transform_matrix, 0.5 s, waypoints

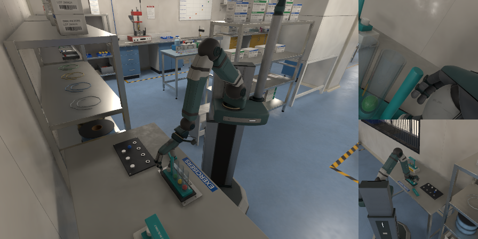R 423 -344 914, 26 -4 -97, 52 -84 17, 30, tips 16 26 123, 24 72 125, 7 71 125. Base. Camera 1084 -212 1587, -85 -9 -52, -11 99 1
matrix: 0.816 0.517 0.259 0.423 0.543 -0.838 -0.041 -0.344 0.196 0.174 -0.965 0.914; gripper: 0.030; thumb: 0.016 0.026 0.123; index: 0.024 0.072 0.125; middle: 0.007 0.071 0.125
base: 0.000 0.000 0.000

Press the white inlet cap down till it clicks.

matrix: 0.814 0.515 0.267 0.426 0.546 -0.836 -0.051 -0.347 0.197 0.187 -0.962 0.932; gripper: 0.040; thumb: 0.013 0.016 0.126
